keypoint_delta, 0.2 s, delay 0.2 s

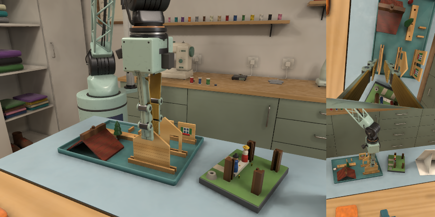R -35 254 570, 0 100 0, 42 0 91, 27. Base. Camera 382, 0 32 95, 100 0 0

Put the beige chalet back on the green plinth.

R500514501500501498500501498 B500500500
